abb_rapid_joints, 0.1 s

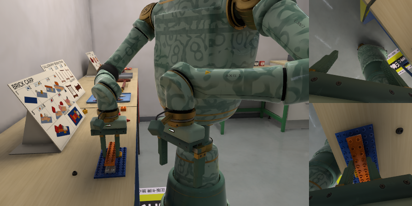R joints 44 14 -72 91 80 -113 46, 375 -36 45, -1 -1 -100, 85 -52 0, 31. L joints 39 56 -63 121 90 -106 92, 336 257 106, 0 0 -100, 0 -100 0, 110. Torso joints 452. Base. Camera 678 628 410, -57 -78 -26, -80 59 -2
T_ROB_R: MoveAbsJ [43.7,14.5,-71.8,90.8,80.3,-113.3,46.1], vmax, fine, tool0;
T_ROB_R: g_MoveTo 30.8;
T_ROB_L: MoveAbsJ [39.4,56.5,-62.9,120.9,90.2,-105.6,91.7], vmax, fine, tool0;
T_ROB_L: g_MoveTo 110.0;
Set_torso [451.9];
Set_base [0.0,0.0,0.0];

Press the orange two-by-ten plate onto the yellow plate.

T_ROB_R: MoveAbsJ [43.1,14.4,-72.0,90.2,79.0,-112.2,45.5], vmax, fine, tool0;
T_ROB_R: g_MoveTo 0.0;
Set_base [-0.1,-0.1,0.0];
